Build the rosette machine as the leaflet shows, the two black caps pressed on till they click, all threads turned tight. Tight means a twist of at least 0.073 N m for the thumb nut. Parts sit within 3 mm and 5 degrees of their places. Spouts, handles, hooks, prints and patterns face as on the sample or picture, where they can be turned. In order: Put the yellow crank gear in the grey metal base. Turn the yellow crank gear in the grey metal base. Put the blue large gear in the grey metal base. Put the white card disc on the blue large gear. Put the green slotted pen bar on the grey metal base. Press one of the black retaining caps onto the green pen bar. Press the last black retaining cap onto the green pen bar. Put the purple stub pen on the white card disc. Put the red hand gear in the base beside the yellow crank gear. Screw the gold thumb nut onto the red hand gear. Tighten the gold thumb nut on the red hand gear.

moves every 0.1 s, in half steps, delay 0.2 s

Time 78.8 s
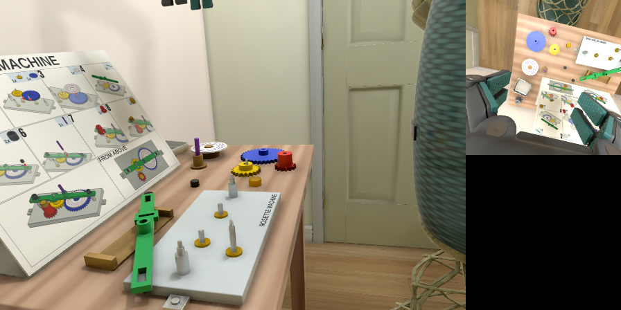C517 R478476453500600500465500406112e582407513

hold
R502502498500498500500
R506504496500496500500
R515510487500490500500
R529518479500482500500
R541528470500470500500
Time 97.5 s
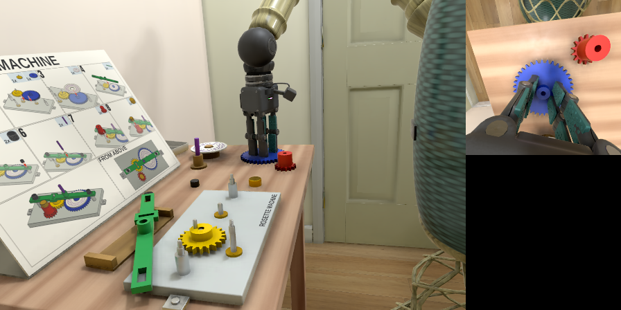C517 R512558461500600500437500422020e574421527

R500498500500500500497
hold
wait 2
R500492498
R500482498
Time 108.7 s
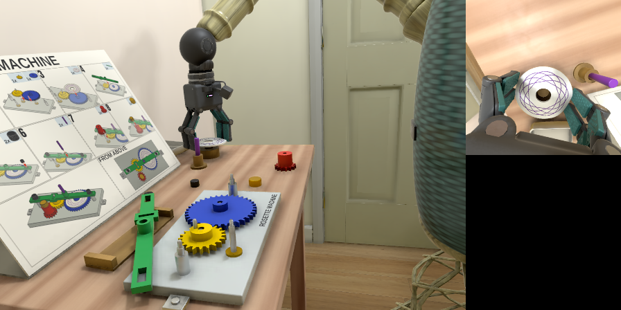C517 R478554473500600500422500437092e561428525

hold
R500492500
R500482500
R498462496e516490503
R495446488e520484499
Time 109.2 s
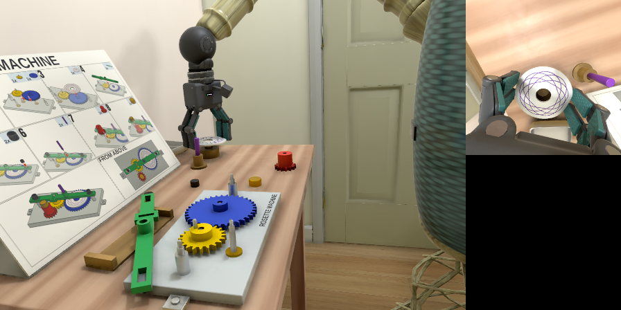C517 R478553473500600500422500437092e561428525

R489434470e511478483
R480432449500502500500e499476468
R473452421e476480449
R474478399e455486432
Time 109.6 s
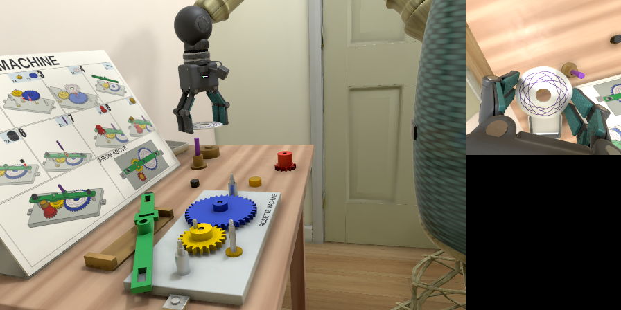C517 R476541468500600500422500438092e565425524

R485494385e453486424
R501496378500502500500e461484422
R515496377e469482421
R523496377e475482423
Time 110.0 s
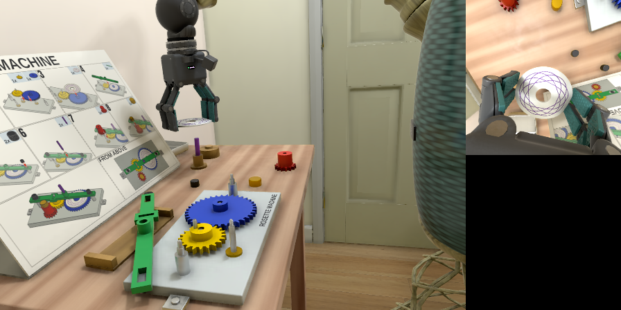C517 R472536445500600500421501438092e557421510

R529498377498502500500e481482423
R533498380e483484421
R535500380500502500500e484486419
R535504382e484490417
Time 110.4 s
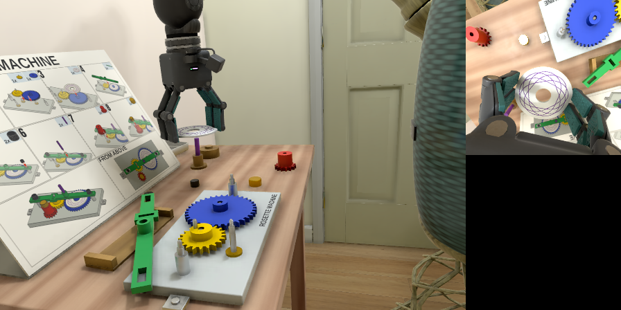C517 R477535418500600501420500439092e551416492

R535516384498502500500e482494417
R531528393e478502419
R526542413e475510427
R519554435e473516439
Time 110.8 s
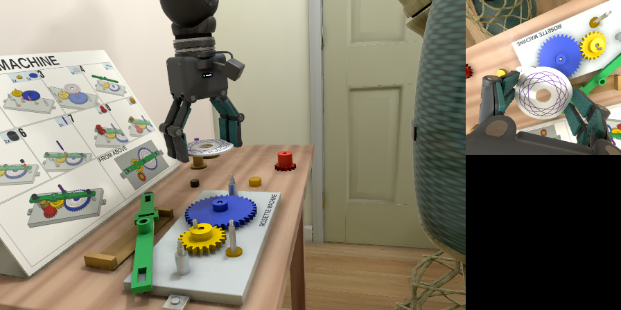C517 R485538392500600501420501441092e547414472

R512552461e476518457
R507544482e481516475
R502528494e487510489
R500514500e494506496
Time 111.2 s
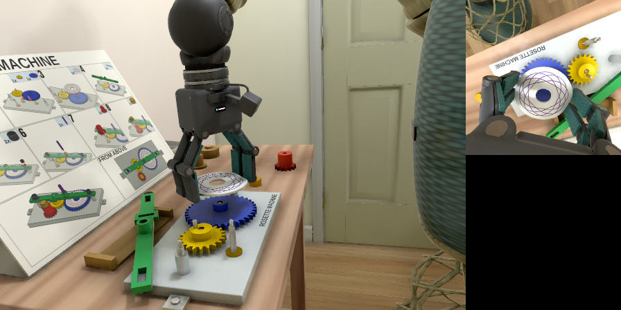C517 R488549380500600501420501441092e542416458

R500506500
hold
hold
hold
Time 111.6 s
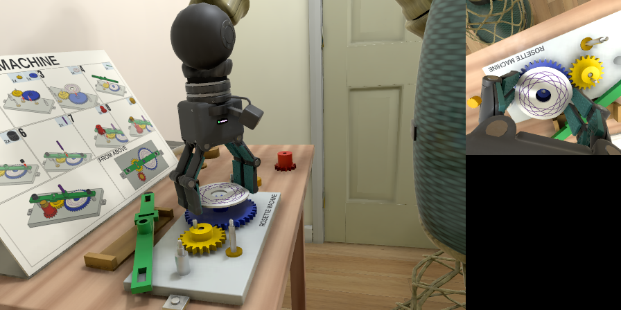C517 R489552379500600500420500441092e540418456

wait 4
R500502500
R500506500
R500510498
R500512500
R500512500
R502510500
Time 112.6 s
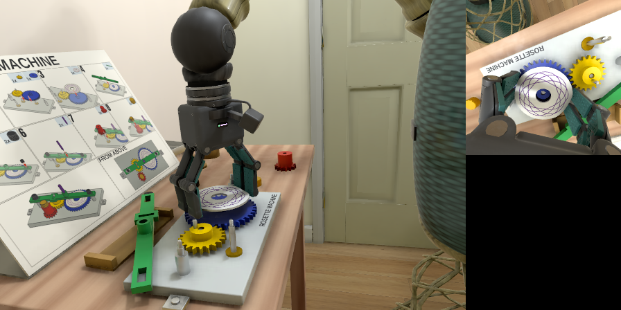C517 R489553379500600500420500441092e540419455

R502508500
R500506500
hold
R500500500
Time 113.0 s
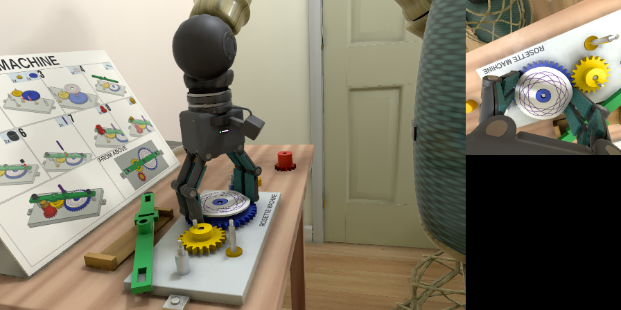C517 R489555379500600500419500441092e539419454

hold
R500500500500502500510
R500500500
R500500500500500500500
hold
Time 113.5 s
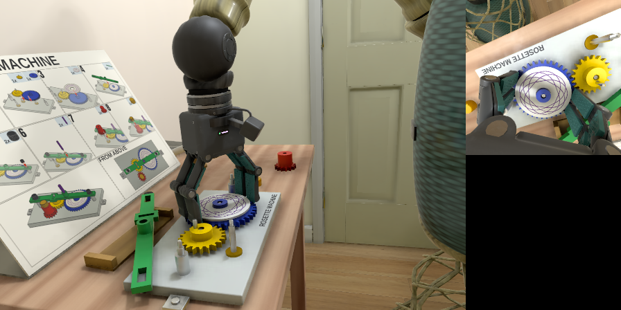C517 R489556379500600500419500441101e539419454

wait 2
R500494500
R500486500
R498470498500504500500e511490512
R490458496500512500500e514488509
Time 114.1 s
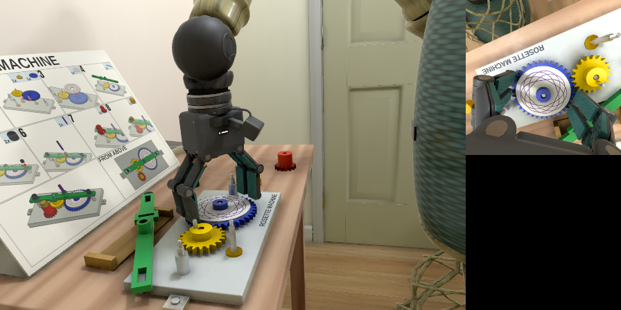C517 R489555379500600500419500441102e539419454

R469452487500520500500e510490496
R449456476500526500460e501498480
R433472469500532500460e488512464
R425490467500536500460e478522453
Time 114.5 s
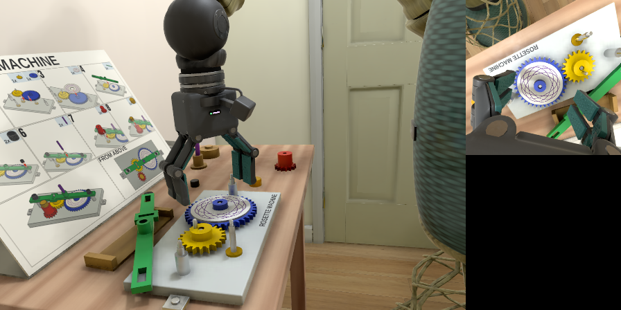C517 R485547378500600500414500448102e542417455

R427504469500532500463e472528453
R435508473500526502500e465536471
R453512480500518502500e464540494
R467514485500512502500e472530497
